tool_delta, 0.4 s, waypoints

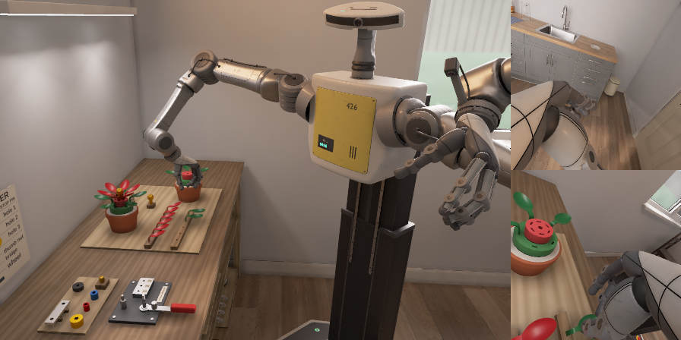R -260 631 1433, -1 100 -2, 78 2 62, 22, tips 14 25 135, 25 79 136, 6 48 125, -11 70 132. L 256 238 540, -76 63 -12, -25 -13 96, 104, tips 9 10 133, 25 -112 135, 6 -113 135, -11 -113 131. Base. Camera 785, 1 37 93, 100 -2 0

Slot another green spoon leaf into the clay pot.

R457492518500500447500t500500500i500500500m500500500r500500500 L500500500500500500500 B500500500
